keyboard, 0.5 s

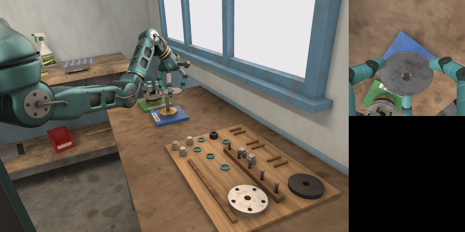R -46 359 1018, 1 100 0, -91 0 -41, 78, tips 0 -49 152, 41 24 152, -41 23 152. Base. Camera 498, -4 43 90, 99 10 0

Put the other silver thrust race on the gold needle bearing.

> a26 f14 w21 q3 x15
